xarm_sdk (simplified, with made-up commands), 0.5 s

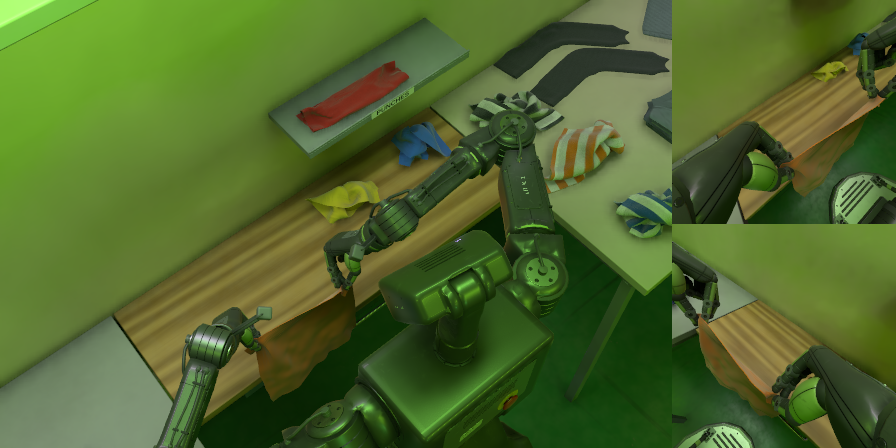R 349 -11 1003, -21 29 -93, 95 29 -12, 0, tips 15 32 124, 23 47 124, 6 46 125, -10 43 56, -22 41 51. L 351 201 998, -24 -27 -93, -95 26 16, 0, tips 14 -39 125, 24 -48 125, 6 -49 126, -10 -43 56, -22 -42 51. Base. Camera -325 439 2433, 46 -31 -83, -62 -79 -5
right.set_servo_cartesian([348.8, -10.8, 1002.9, -172.8, -19.7, 104.8])
right.set_gripper_position(0)
right.move_thumb(15.2, 31.6, 123.8)
right.move_index(23.0, 46.6, 124.3)
right.move_middle(5.7, 46.0, 125.0)
right.move_ring(-10.5, 42.5, 56.1)
right.move_little(-21.9, 41.4, 50.7)
left.set_servo_cartesian([350.7, 201.3, 998.0, 170.1, -18.5, -102.4])
left.set_gripper_position(0)
left.move_thumb(13.9, -38.6, 125.2)
left.move_index(24.4, -48.1, 125.0)
left.move_middle(5.8, -49.1, 126.5)
left.move_ring(-10.4, -43.2, 55.7)
left.move_little(-22.0, -41.8, 51.0)
base.move(0.0, 0.0, 0.0)

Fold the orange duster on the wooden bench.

right.set_servo_cartesian([393.0, -11.2, 956.2, -177.2, -19.6, 105.0])
right.move_thumb(16.0, 44.9, 120.2)
right.move_index(21.0, 40.6, 121.9)
right.move_middle(5.2, 39.9, 121.5)
right.move_ring(-10.7, 42.7, 55.9)
right.move_little(-21.5, 41.5, 50.6)
left.set_servo_cartesian([395.8, 201.1, 954.0, 174.8, -18.3, -102.6])
left.move_thumb(16.8, -56.5, 119.0)
left.move_index(21.5, -40.5, 122.4)
left.move_middle(5.1, -39.8, 121.3)
left.move_ring(-10.7, -43.5, 55.4)
left.move_little(-21.3, -41.0, 51.4)
